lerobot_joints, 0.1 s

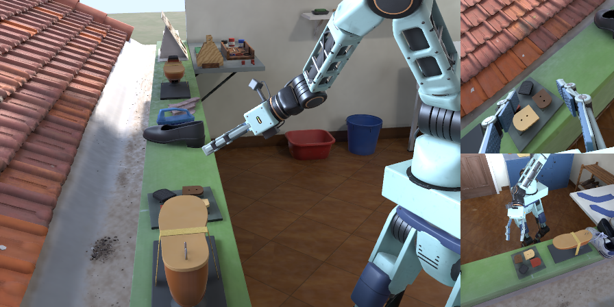R joints -13 37 -70 139 -36 -44 -118, 405 -389 157, 59 -57 -56, -75 -66 -12, 75. Torso joints 388. Base. Camera 896 632 609, -42 -82 -39, -88 47 -2
{"j1.pos": -13.4, "j2.pos": 37.3, "j3.pos": -69.7, "j4.pos": 139.4, "j5.pos": -36.1, "j6.pos": -44.1, "j7.pos": -117.5, "grip.pos": 54, "t1.pos": 387.5, "forward.pos": 0.0, "left.pos": 0.0, "turn_left.pos": 0.0}

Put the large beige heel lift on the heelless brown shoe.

{"j1.pos": -4.5, "j2.pos": 39.2, "j3.pos": -63.9, "j4.pos": 136.2, "j5.pos": -44.7, "j6.pos": -52.4, "j7.pos": -117.9, "grip.pos": 54, "t1.pos": 387.6, "forward.pos": 0.0, "left.pos": 0.0, "turn_left.pos": 0.0}
